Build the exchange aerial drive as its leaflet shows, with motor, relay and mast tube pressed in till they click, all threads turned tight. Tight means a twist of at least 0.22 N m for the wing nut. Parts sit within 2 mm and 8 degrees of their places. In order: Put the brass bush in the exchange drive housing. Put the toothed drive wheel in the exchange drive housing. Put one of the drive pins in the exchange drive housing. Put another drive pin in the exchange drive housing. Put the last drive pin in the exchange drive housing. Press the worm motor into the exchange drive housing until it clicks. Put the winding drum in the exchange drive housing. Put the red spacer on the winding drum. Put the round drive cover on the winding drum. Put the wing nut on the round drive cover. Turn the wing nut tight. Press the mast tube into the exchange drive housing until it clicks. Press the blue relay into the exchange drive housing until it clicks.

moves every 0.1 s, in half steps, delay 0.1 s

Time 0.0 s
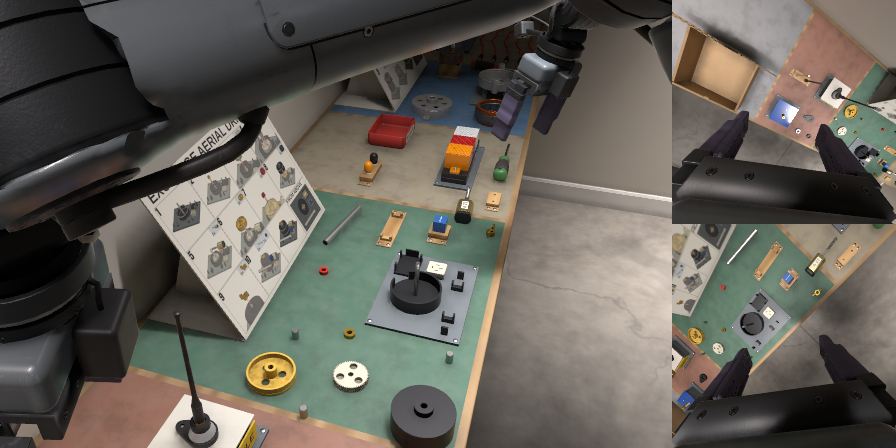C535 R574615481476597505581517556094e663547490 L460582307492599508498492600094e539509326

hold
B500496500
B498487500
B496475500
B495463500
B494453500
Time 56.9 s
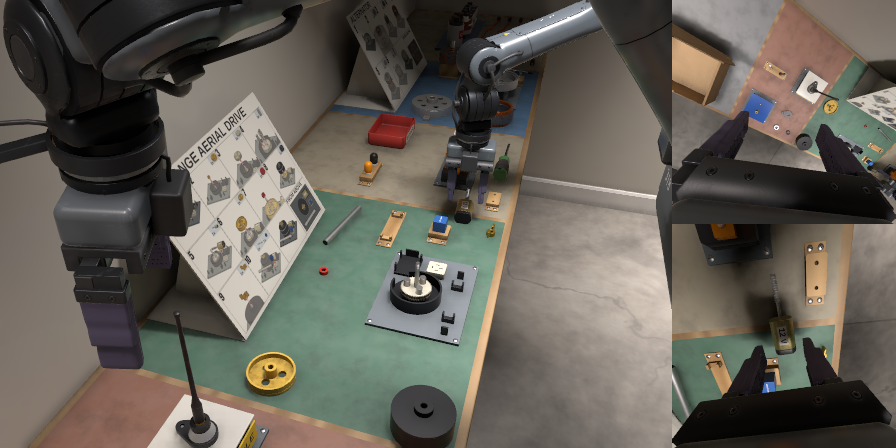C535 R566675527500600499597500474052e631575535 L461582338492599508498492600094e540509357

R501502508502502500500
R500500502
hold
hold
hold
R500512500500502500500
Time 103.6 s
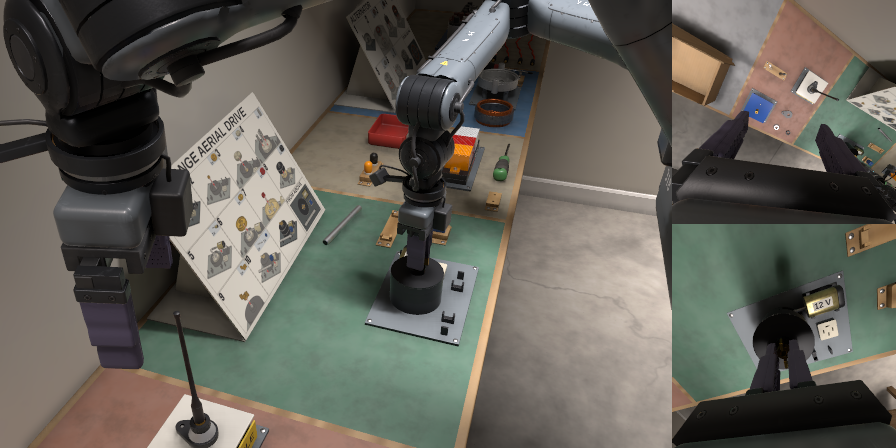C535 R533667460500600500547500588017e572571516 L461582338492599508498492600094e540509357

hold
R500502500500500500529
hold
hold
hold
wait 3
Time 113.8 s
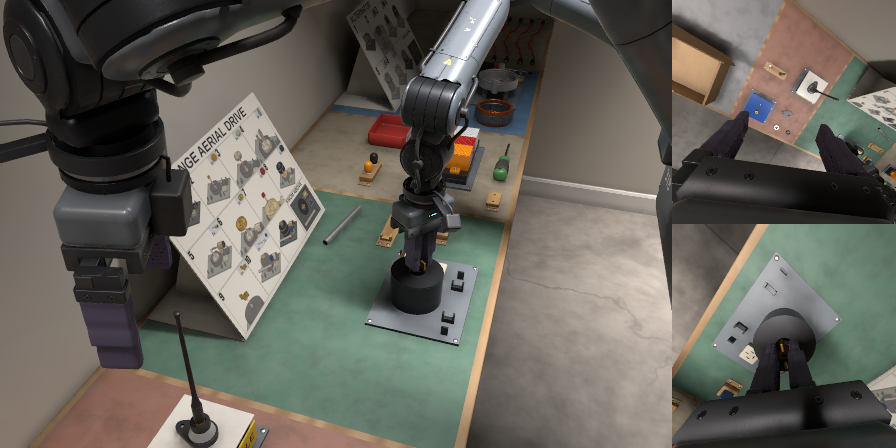C535 R533667460500600500412500452017e569556509 L461582338492599508498492600094e540509357

R500500500500594500500
R500500500500596500500
R500500502500596500500e503512506
R502500502500596500500
R502500502500596500500
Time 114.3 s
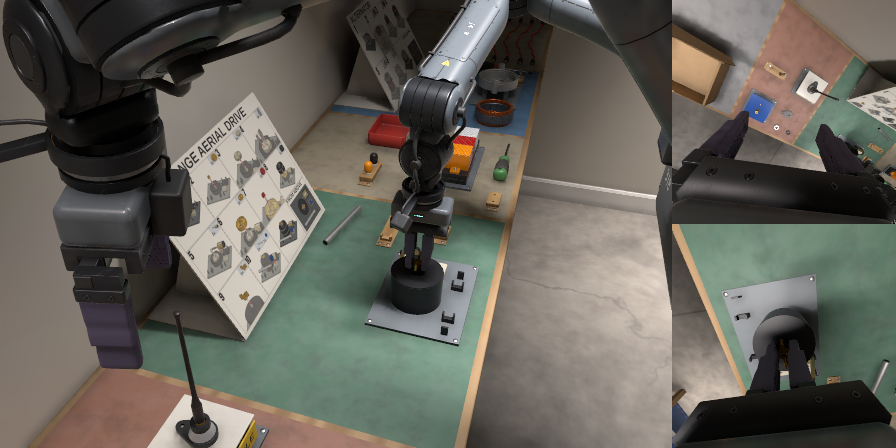C535 R533667460500600500408500539017e570561512 L461582338491599508498492600094e540509357

R502500500500596500500
R502500500500596500500
R504500499500574500500e503506504
R502500498500534500500
hold
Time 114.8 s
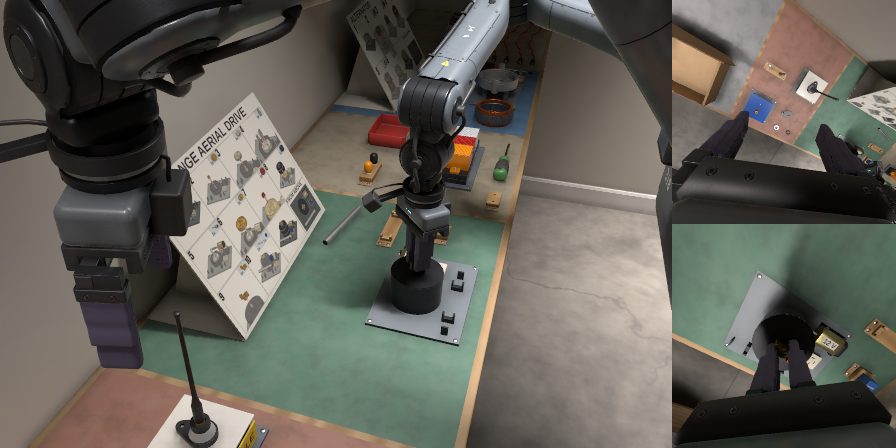C535 R533667460500600500462499593017e571565513 L461582338492599508498492600094e540509357

hold
R502500498500524500504
R502500498500542500500
R502500498498530500500
hold
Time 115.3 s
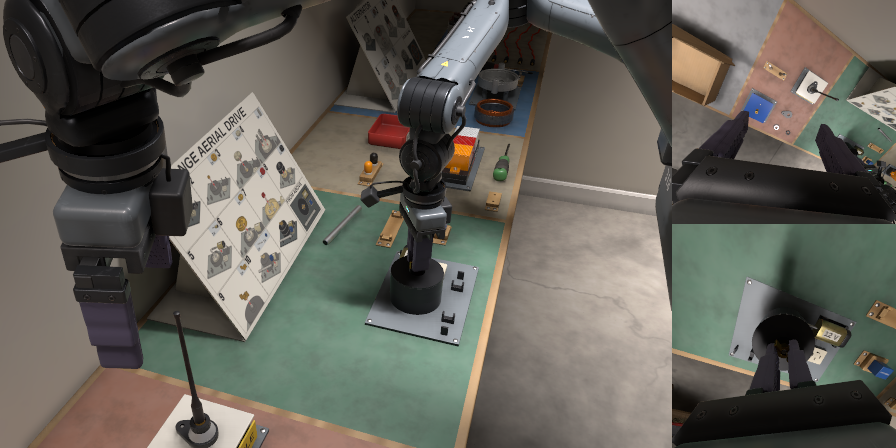C535 R533667460500600501480499598017e571566514 L461582338491599508498492600094e540509357

hold
hold
hold
R502500498500518500500
R502500498500530500500
R502500498500522500500
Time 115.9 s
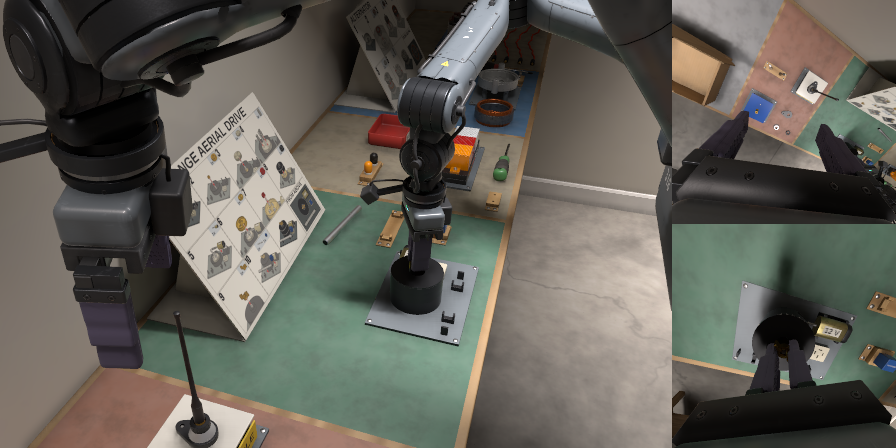C535 R533667460500600501490499599017e571566514 L461582338491599508498492600094e540509357

hold
hold
R502500498498504498513
hold
hold
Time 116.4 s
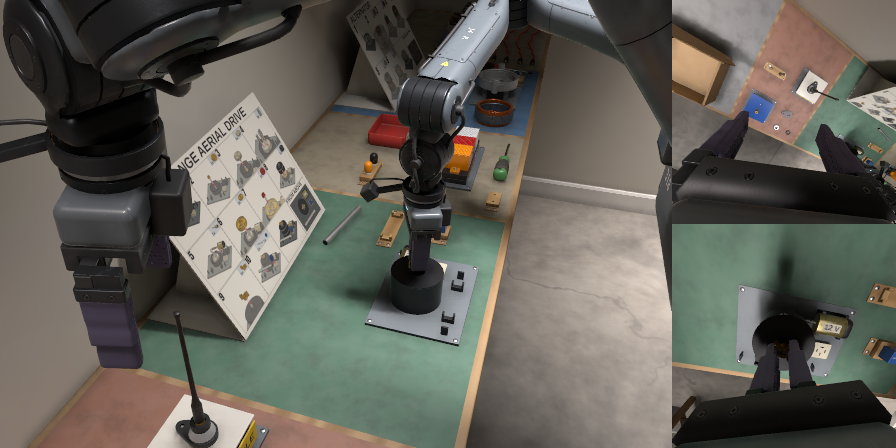C535 R533667460500600500495500600017e571567514 L461582338491599508498492600094e540509357

R502500498500502500500
hold
hold
hold
hold
R500482500
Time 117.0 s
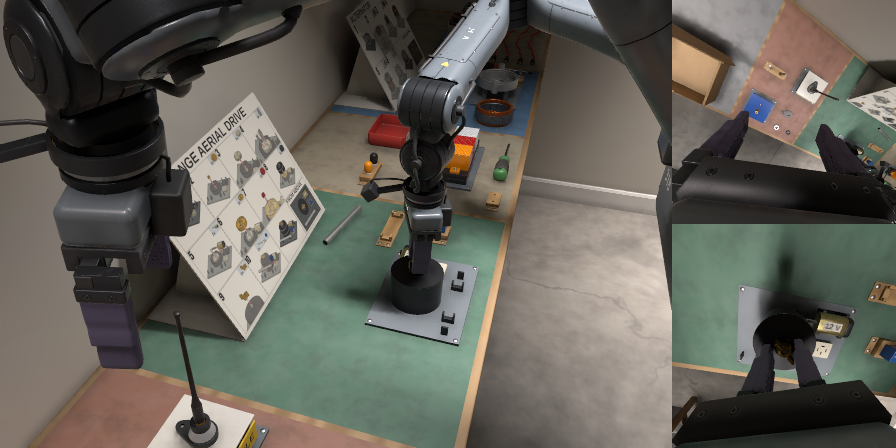C535 R533667460500600500496500600030e571567514 L461582338492599508498492600094e540509357

R499464504500500502500
R488458524500492510500
R477462546499480516500
R464486568496470527500
R456514582493462533500e597520564
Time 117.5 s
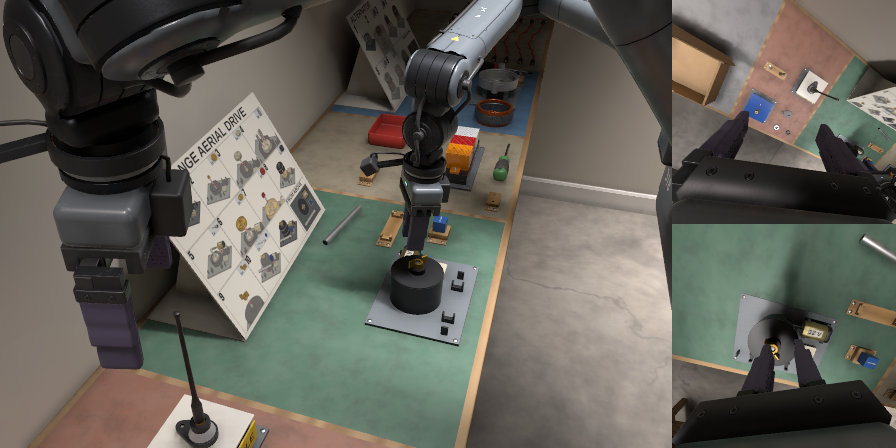C535 R529658467490599499486500599030e578562519 L461582338492599508498492600094e540509357

R457528588490460536500e609532560
R456528590486460537500e609538549
R455528588483460535500e591540534
R457526588483460533500
R457526588479460534500
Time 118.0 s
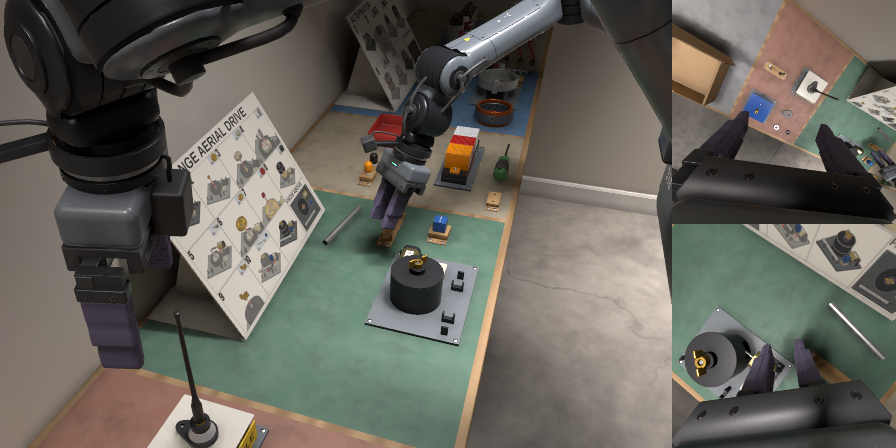C535 R517665491463590477450501587030e604571532 L461582338491599508498492600094e540509357

R459526587477460532500
R459524587474460530500
R461522585472460527500
R469518574475466522500
R475514559478472518500
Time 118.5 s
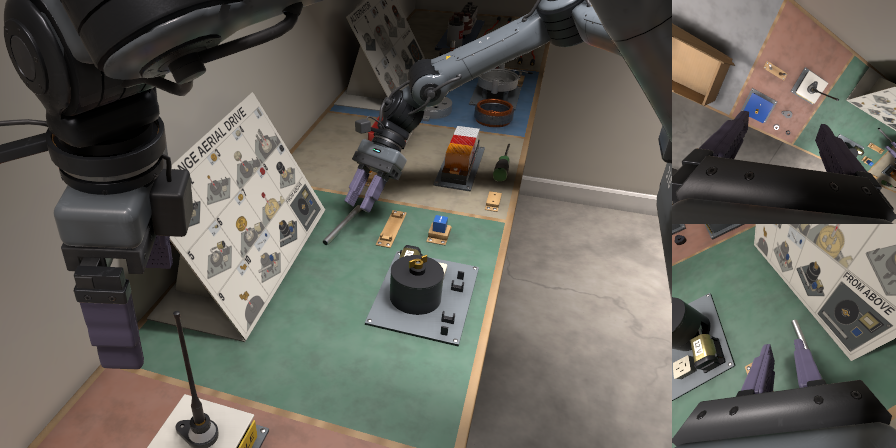C535 R506672515456569442421501561030e603580532 L461582338491599508498492600094e540509357

R483512543484478513500
R488508528489486508500
R494504515494494503500
R497502509498498500500
hold
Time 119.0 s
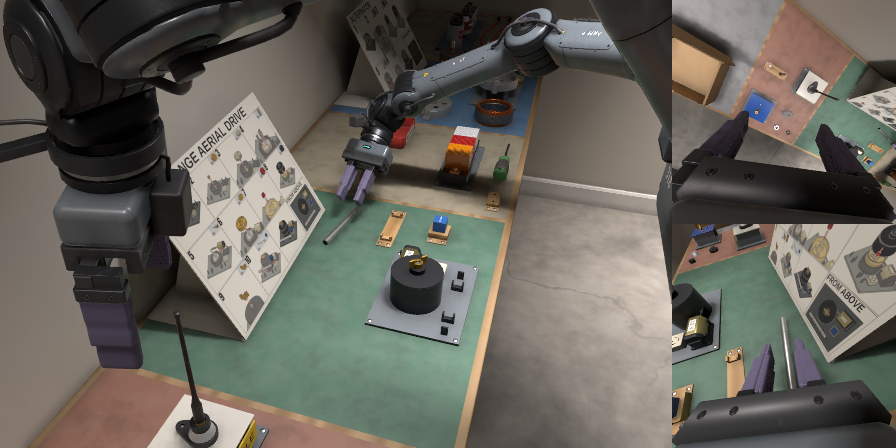C535 R503674524460558429413500549030e589591525 L461582338491599508498492600094e540509357

hold
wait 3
R500500502
hold
hold
hold
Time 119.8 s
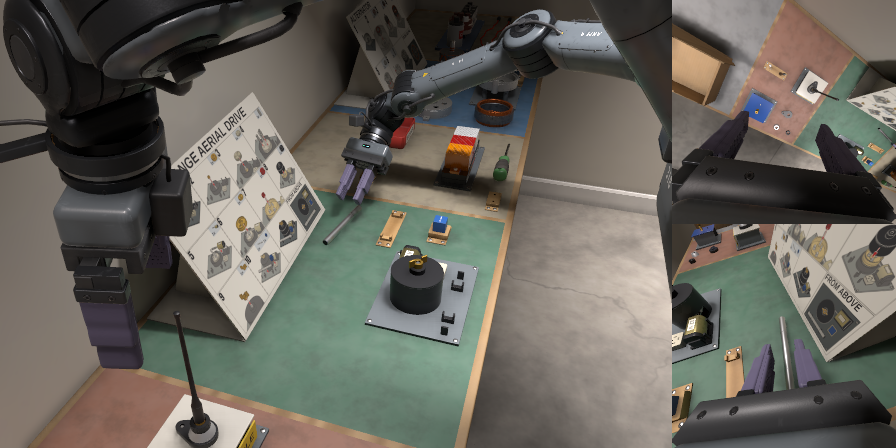C535 R503674524460558429413500549030e588592524 L461582338492599508498492600094e540509357

R497512494
R494524487
R493536481
R493542483
R496536490
R497524496
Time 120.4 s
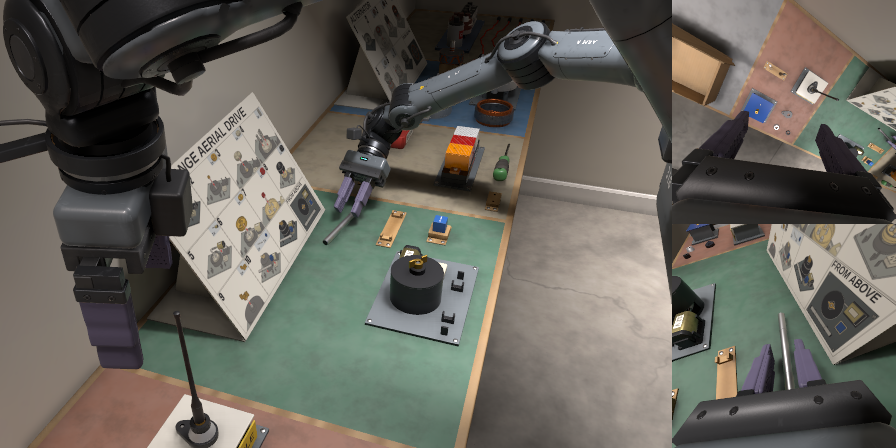C535 R501681521461558429413500548030e586597521 L461582338492599508498492600094e540509357

hold
R500502500
hold
hold
R500500500498500500470
hold
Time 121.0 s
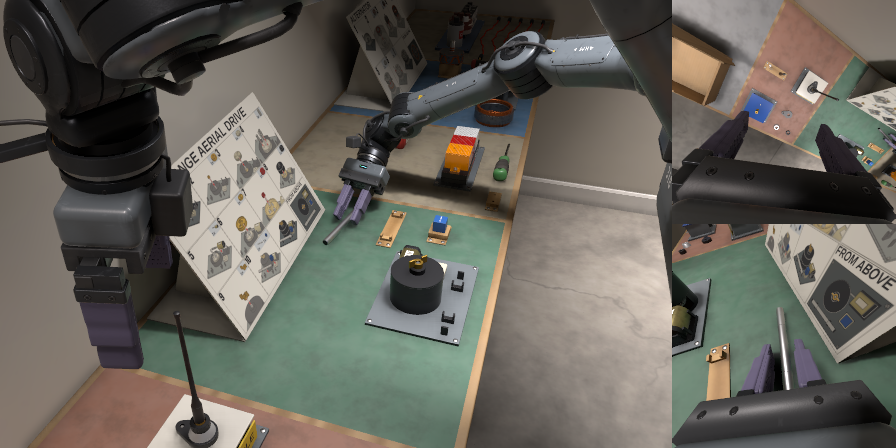C535 R501685521460558429413500549030e585600520 L461582338492599508498492600094e540509357

R500500500500500500500
R500500500
hold
hold
hold
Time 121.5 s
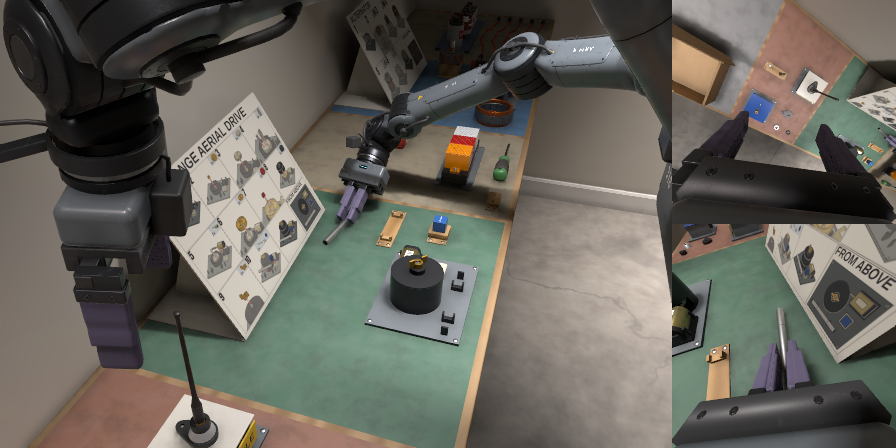C535 R501685520460557428413500549013e584600520 L461582338492599508498492600094e540509357

hold
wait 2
R500482500
R502462500
R504436497
R509418491
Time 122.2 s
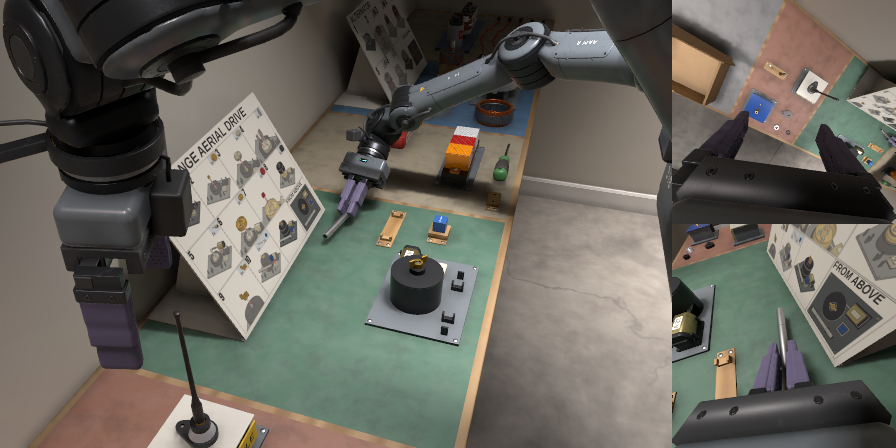C535 R501679520460558429413500549013e586596522 L461582338492599508498492600094e540509357

R517412477500498500500
R529418463500496500500
R540432447500494500500
R550446433498494500500
R559468424498492500500
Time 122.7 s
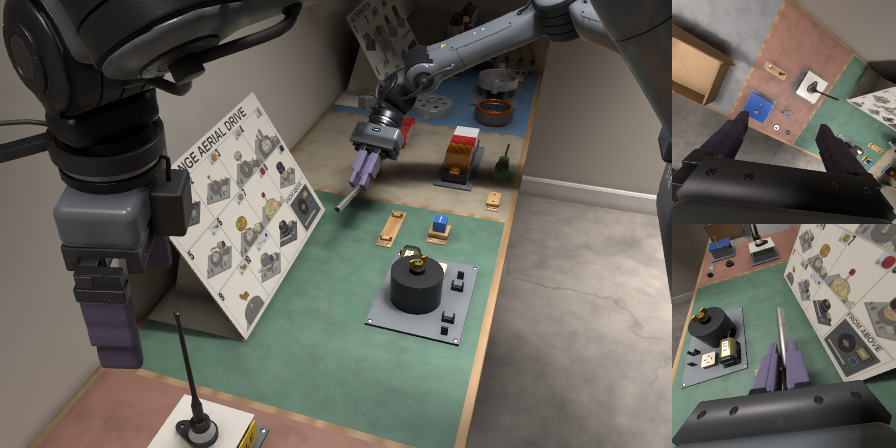C535 R509657510462558428412499547013e601578531 L461582338492599508498492600094e540509357

R562484417498492500500
R563496415500492498500e558506509
R565504415500492498500
R566508417498492500500
R564508417498494500500
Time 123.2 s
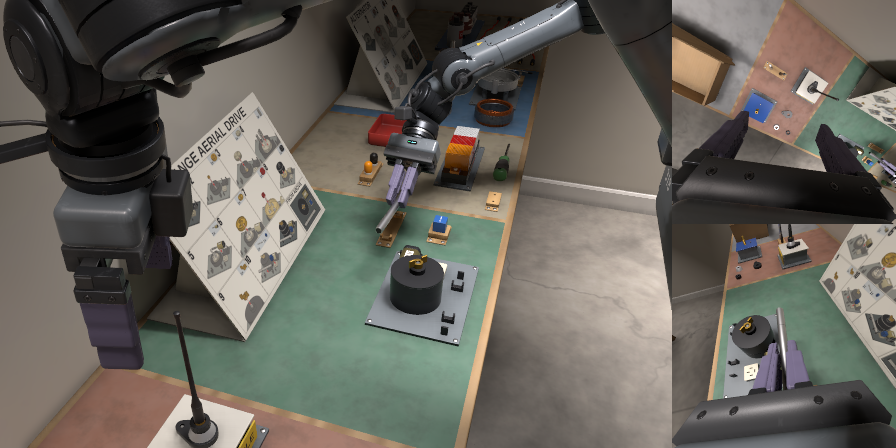C535 R526655487467558425409500540013e618576535 L461582338492599508498492600094e540509357

R564508417500494500500
R562510417500492500500
R559516424500492500500
R552526431500494500500
R542538445
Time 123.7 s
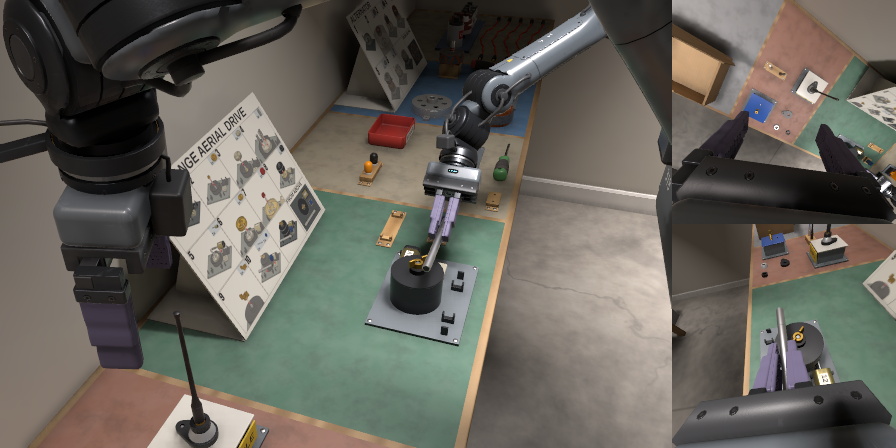C535 R543659465472558423406500535013e628578535 L461582338492599508498492600094e540509357

R532548458498496500500
R521554476
R510552488
R503542495
R500532500
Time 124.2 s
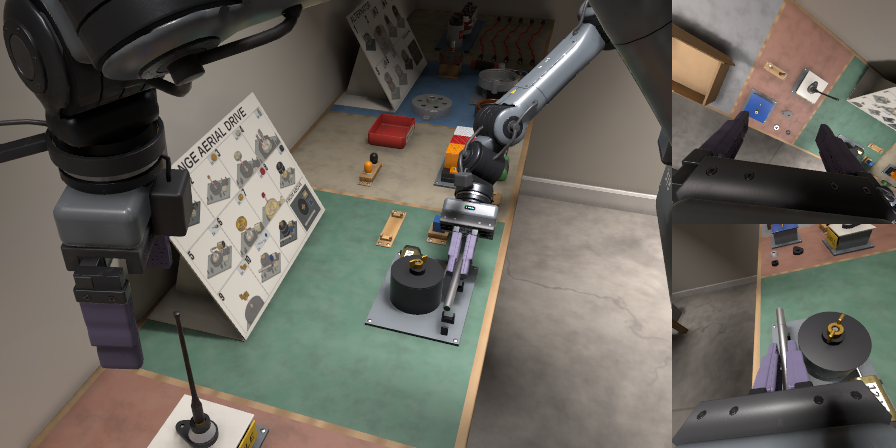C535 R550672457473557422405500532013e624583535 L461582338492599508498492600094e540509357

R500520502
R500508502
hold
R500500500
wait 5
R500506498
R500512498
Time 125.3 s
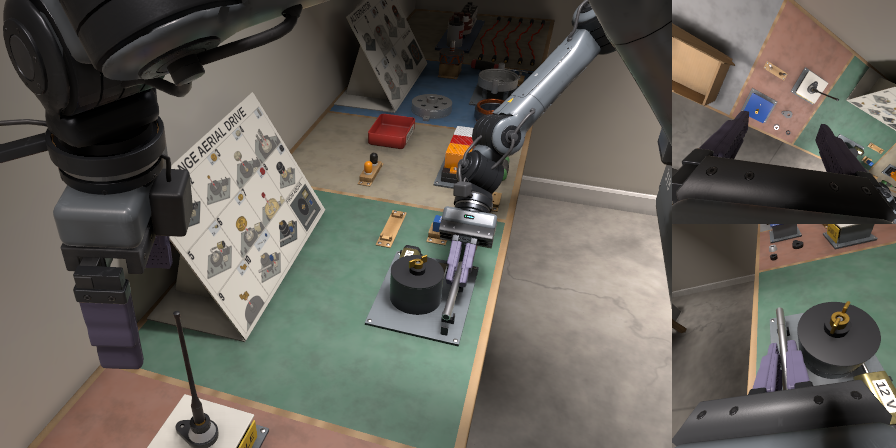C535 R550676457473557422405500533013e622585535 L461582338492599508498492600094e540509357

R500514498
R500512500
R500512500
R500514500
R500516498
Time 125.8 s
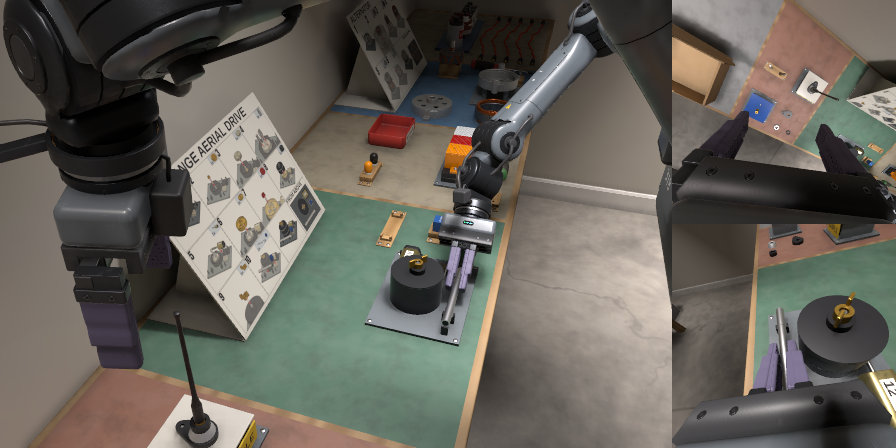C535 R550679456473557422405500533013e620586535 L461582338492599508498492600094e540509357

R497516496
R497516494
R497520494
R497522492
hold
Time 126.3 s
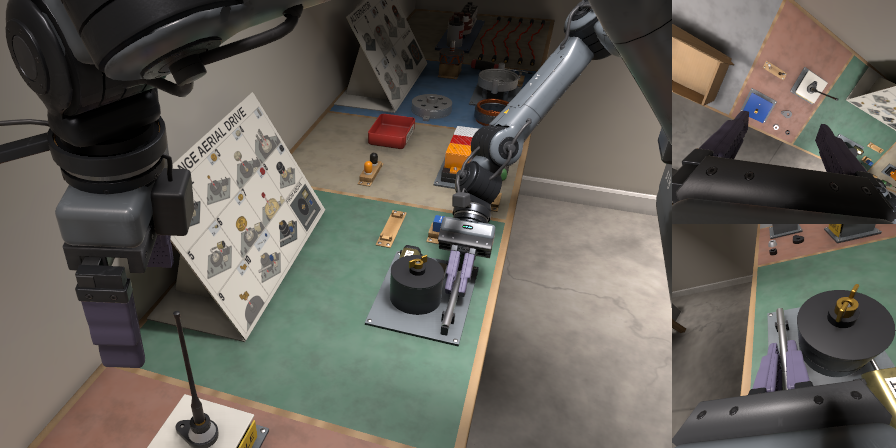C535 R550681456473556421405500532013e619587534 L461582338492599508498492600094e540509357

hold
R500510498
R500500502
R500498502
hold
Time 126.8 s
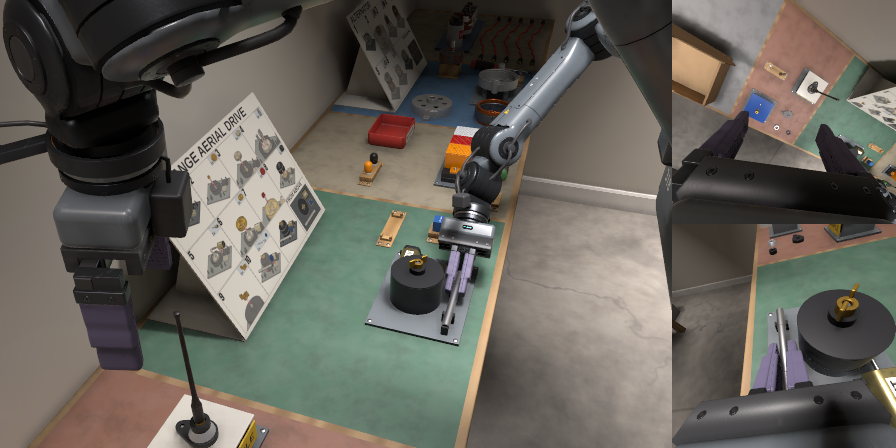C535 R550681456473556422405500532013e619587534 L461582337492599508498492600094e540510357

hold
R500498500502500500500
hold
hold
R500498500500500500510
R500498500500500500506
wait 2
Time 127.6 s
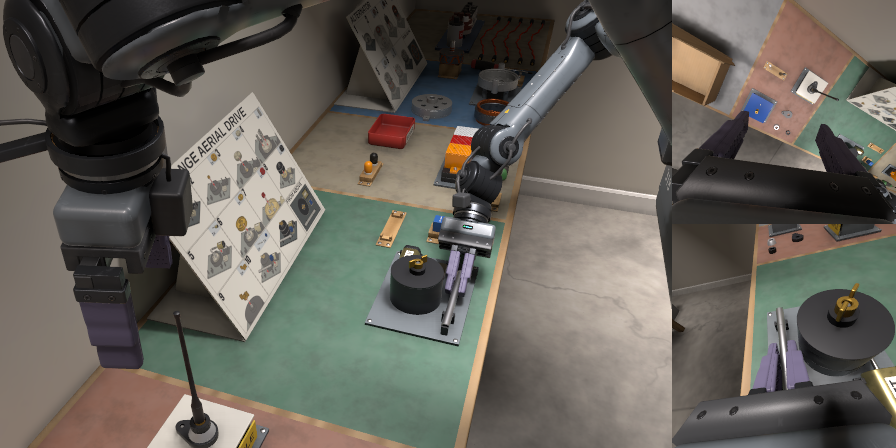C535 R550681456473557422405500533013e619587534 L461582338492599508498492600094e540509357

hold
R500500502
R500492502
R500476500
R500456500
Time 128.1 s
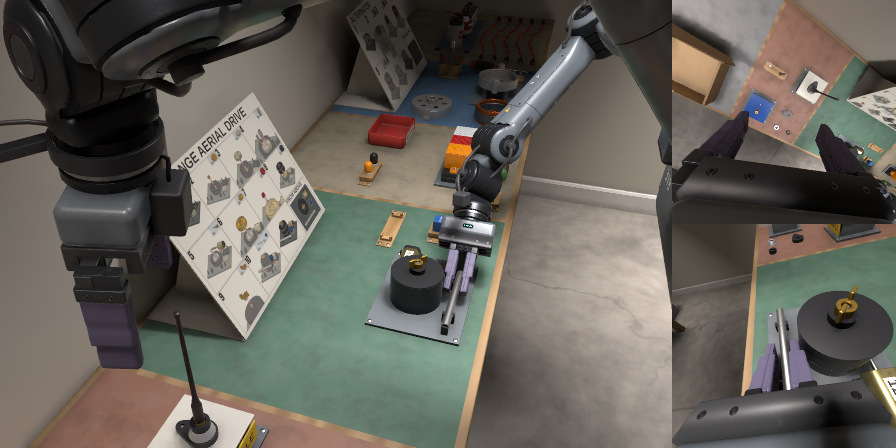C535 R550680456473557422405500532019e620587534 L461582338492599508498492600094e540509357

R500440500
R500444500
R502460500
R500478500
hold
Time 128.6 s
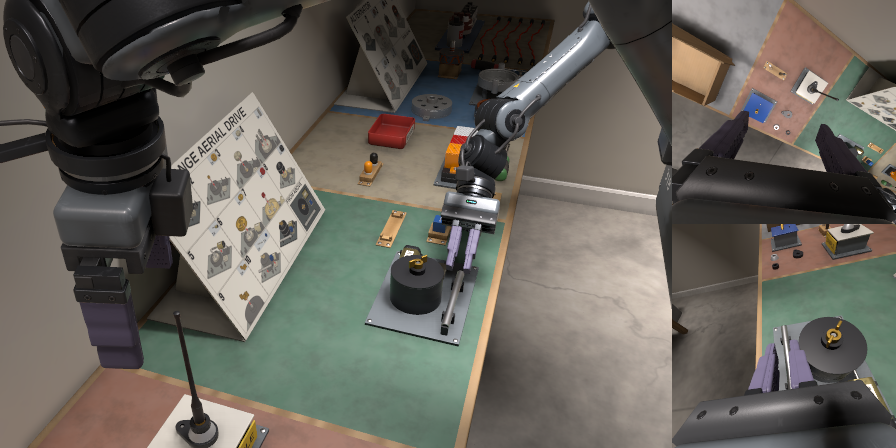C535 R550667457473557423406500533019e627582535 L461582338492599508498492600094e540509357

R500500500
hold
hold
R504484510500500500521
R505472521500504500500
R503476542500524500500
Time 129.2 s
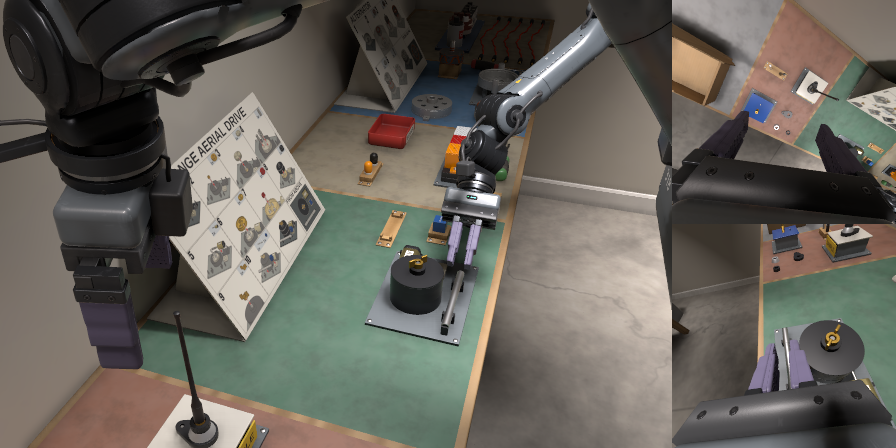C535 R550664457473557422405500532019e629581535 L461582338491599508498492600094e540509357

R500488561500546500500
R501502571500560500500
R497510573500568500500
R496514574500570500500
R498514575500570500500
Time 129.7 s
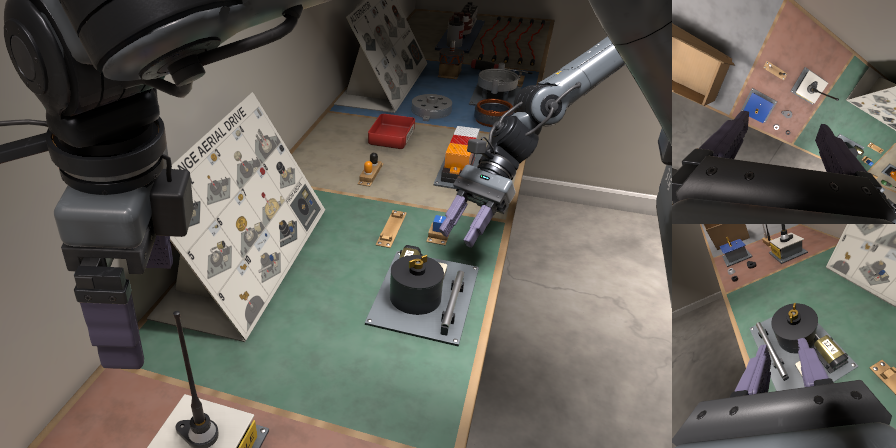C535 R550662474443557441429500570040e651580532 L461582338492599508498492600094e540509357

R500514579500570500500
R502514579500568500500
R502514579500568500500e499494504
R504514578500568502500e476500512
R507514568500562502500
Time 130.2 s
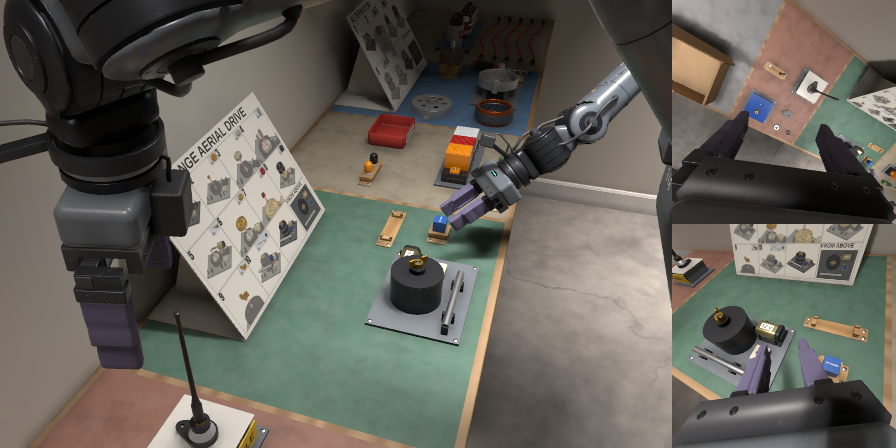C535 R550666495419558489487500599040e660578529 L461582338492599508498492600094e540509357

R507512556500552500500
R504508540502536500500
R502506526502524500500
R500504514500514500500
R499502506500506500500
